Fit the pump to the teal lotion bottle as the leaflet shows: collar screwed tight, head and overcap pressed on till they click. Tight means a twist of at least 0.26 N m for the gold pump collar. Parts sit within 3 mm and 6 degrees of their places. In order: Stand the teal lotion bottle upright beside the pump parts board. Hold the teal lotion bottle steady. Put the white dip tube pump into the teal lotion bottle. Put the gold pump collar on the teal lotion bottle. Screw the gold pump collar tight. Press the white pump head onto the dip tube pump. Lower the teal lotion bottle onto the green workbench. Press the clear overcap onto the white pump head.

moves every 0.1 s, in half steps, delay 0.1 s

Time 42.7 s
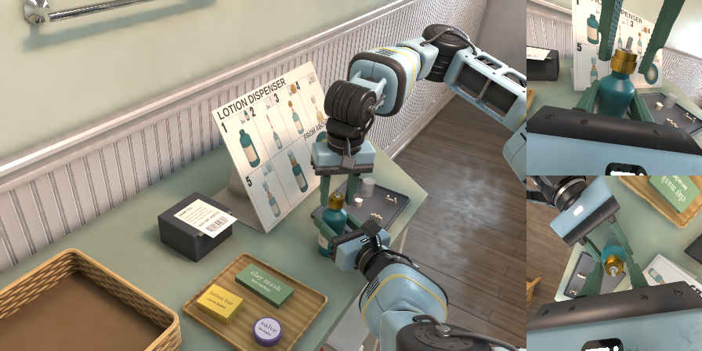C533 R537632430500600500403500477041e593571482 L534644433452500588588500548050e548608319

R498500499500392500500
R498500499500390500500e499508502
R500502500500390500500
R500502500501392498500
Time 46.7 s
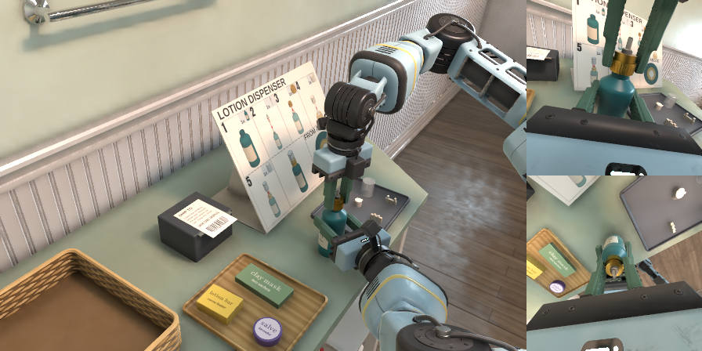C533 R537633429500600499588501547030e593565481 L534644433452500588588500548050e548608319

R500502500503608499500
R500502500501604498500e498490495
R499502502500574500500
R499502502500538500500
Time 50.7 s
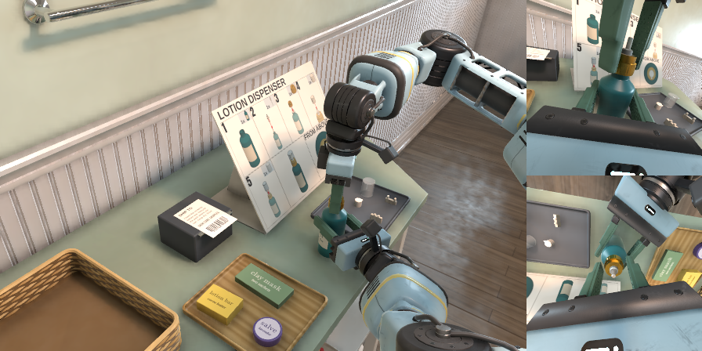C533 R537633430500600500475500403041e592573483 L534644433452500588588500548050e548608319

hold
R500500500500500500484
hold
hold
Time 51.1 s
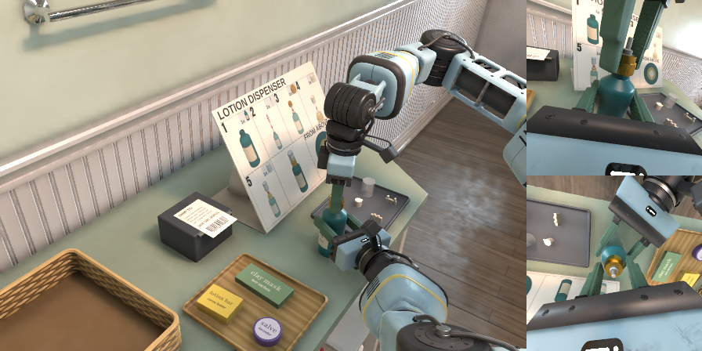C533 R537633430500600500476500403033e592573483 L534644433452500588588500548050e548608319

hold
R500500500500508500500
R500500500500544500493e500500500
R500500500500580500504
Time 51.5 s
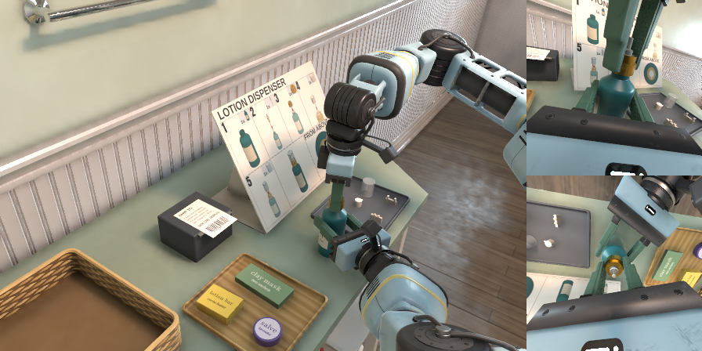C533 R537633430500600500470500405030e592573483 L534644433452500588588500548050e548608319

R498502499500596500500e500498500
R498502499500598500500
R500502500500600500500
R500500500500600500500e502496501
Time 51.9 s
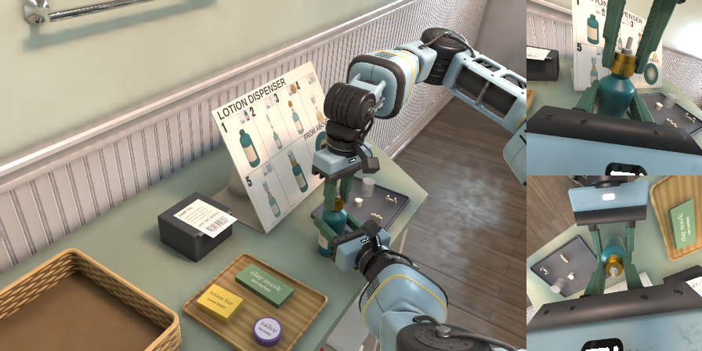C533 R537633430500600500414500448030e592572482 L534644433452500588588499548050e548608319

R500500500500600500500
R498502499500600500500
R498502499502598501500e497496497
R500500500502598501500
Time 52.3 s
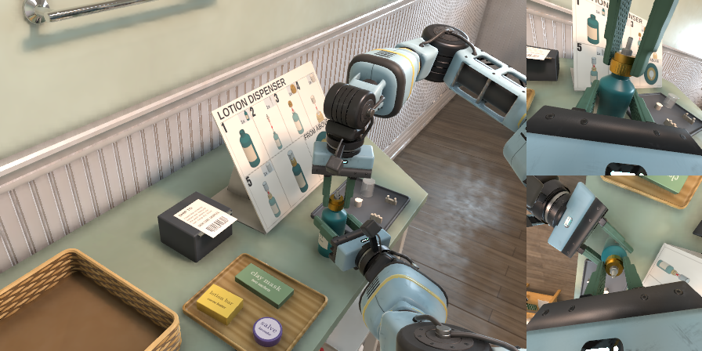C533 R537634430500600500402500522030e592571482 L534644433452500588588499548050e548608319

R499502502500600500500
R499502502499600502500e501494498
R498502499502600501500
R498502499502600501500e499492497
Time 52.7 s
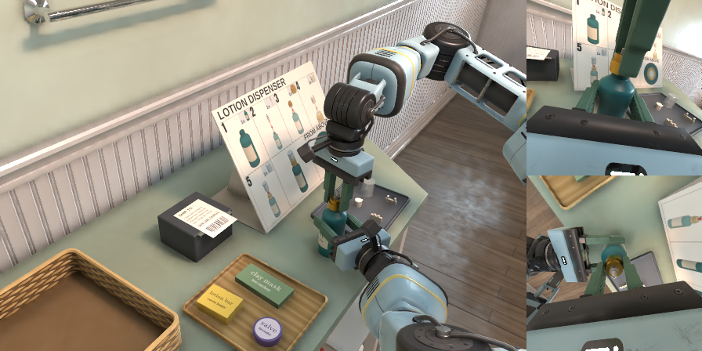C533 R537634430500600500452500588030e593569482 L534644433452500588588499548050e548608319

R498502499500600500500
R499502502499598502500e504496501
R499502502501598503500
R497500501502600501500
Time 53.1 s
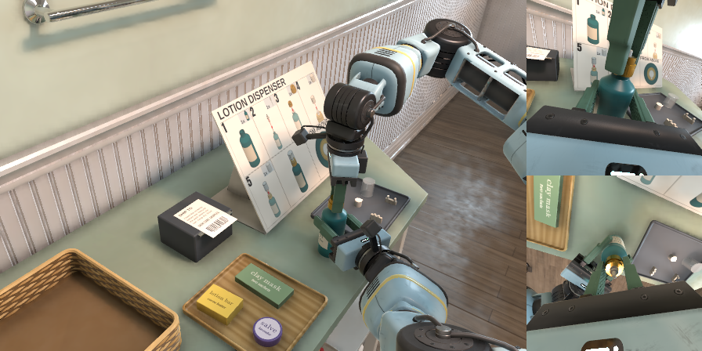C533 R537634430500600500525500597030e593567481 L534644433452500588588500548050e548608319

R497500501500600500500e499496497
R499502502502600501500
R499502502502600501500
R500500500502596501500e500488496
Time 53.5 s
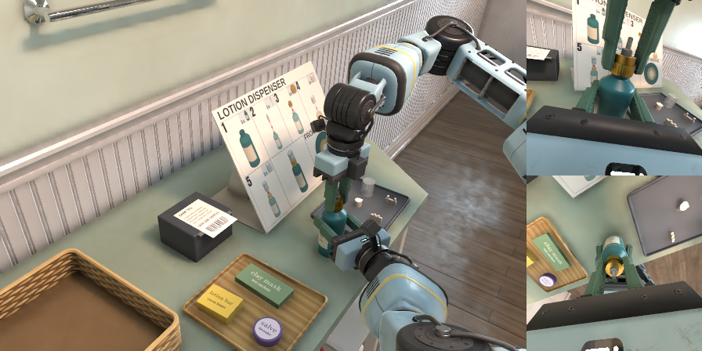C533 R537634430500600500579500561030e593566481 L534644433452500588588500548050e548608319

R500500500500574500500
R498502499500548500500
R497502501500526500500
hold
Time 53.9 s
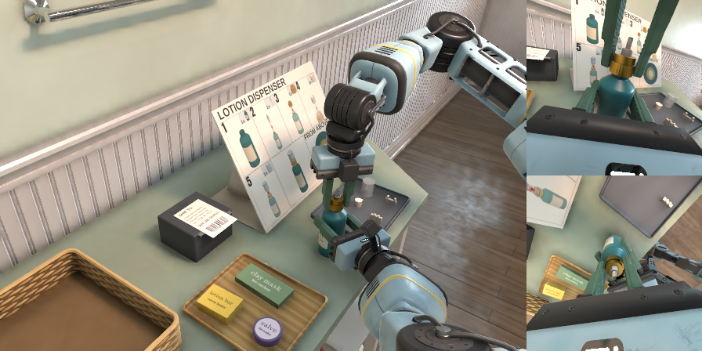C533 R537634430500600500598500518031e593564480 L534644433453500588588499547050e548608319

R500500500
hold
R498500499500500500490
hold
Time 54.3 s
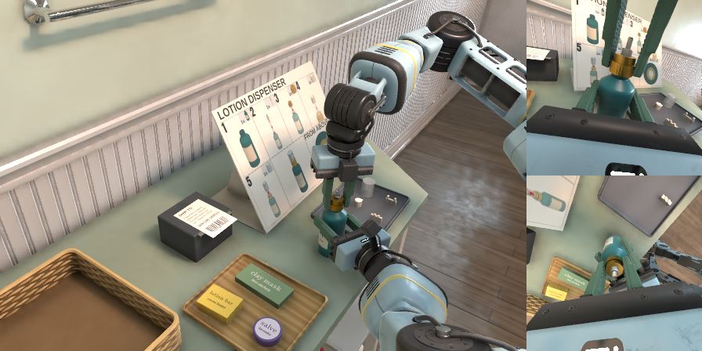C533 R537634430500600500599500516030e593564480 L534644433452500588588499548050e548608319

R500500500500502500500
R500500500500514500500
R500502500500526500500
R498502499500520500500
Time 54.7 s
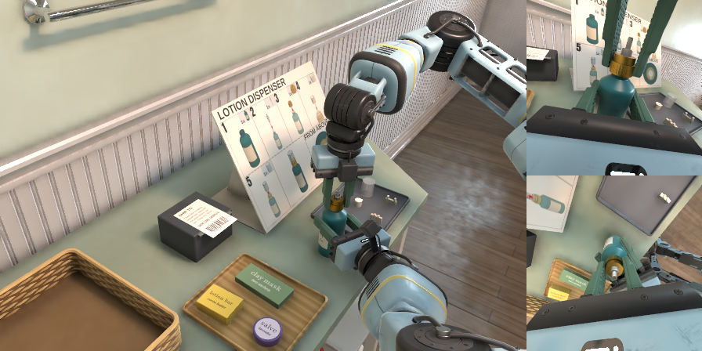C533 R537634430500600500600500508030e593563480 L534644433453500588588499547050e548608319

hold
hold
R498500499500504500517
hold
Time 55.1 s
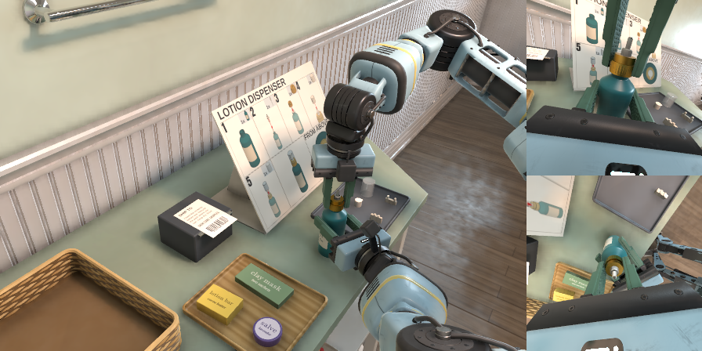C533 R537634430500600500600500506030e593563480 L534644433453500588588499547050e548608318

hold
hold
hold
hold
R499476502500500500513e505502504
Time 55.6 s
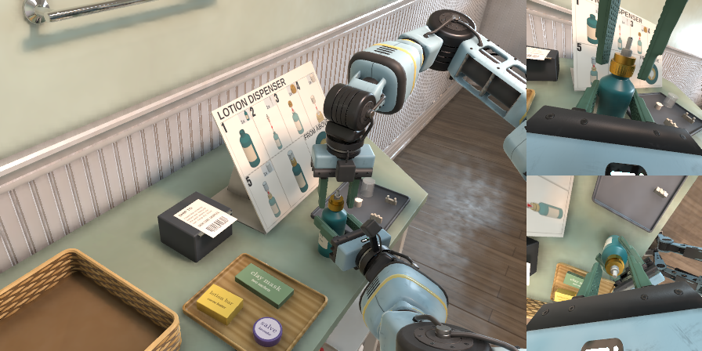C533 R537634429500600500600500504047e593563480 L534644433452500588588500548050e548608319

R501450503e511492504
R510444514500504500500
R521452529500508500500
R539476555498514499500
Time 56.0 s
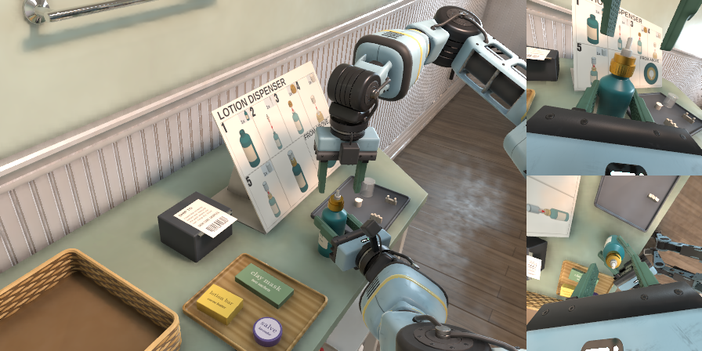C533 R539623433500600500600500501060e598561482 L534644433452500588588500548050e548608319

R554506578500518500500
R553542580500522500500
R545570566500524500477
R536590552501524498500e548560531
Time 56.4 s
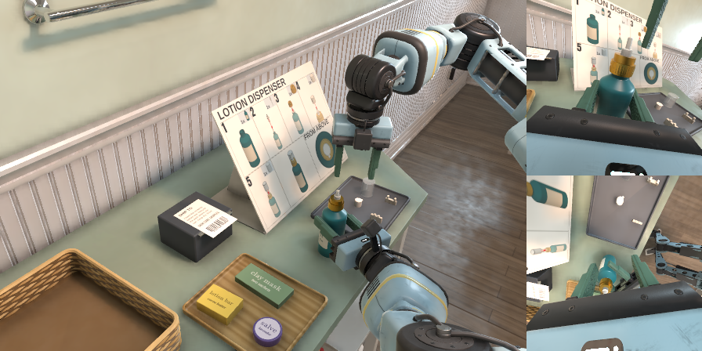C533 R550631449499600500599501485060e614569492 L534644433452500588588500548050e548608319

R527596540501522498500
R520588531500520500500
R516570521500516500500
R509540510
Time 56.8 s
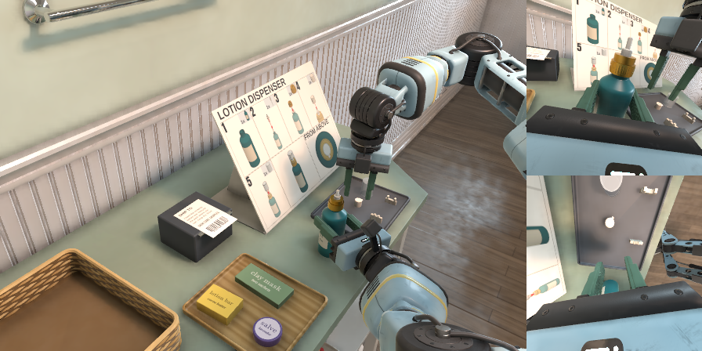C533 R555648455500600500596500471037e619577495 L534644433452500588588500548050e548608319

R501512503
hold
hold
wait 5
R502500507500468500500
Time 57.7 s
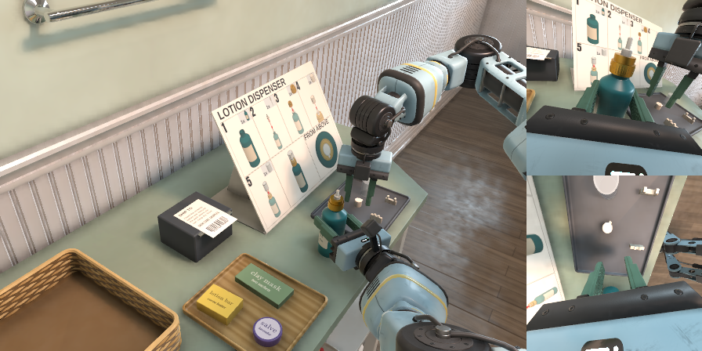C533 R556651456500600500595500470037e619579495 L534644433452500588588500548050e548608319

R503500514500434500500
R504500517500420500500
R506500517500418500500
R506500517501416498500
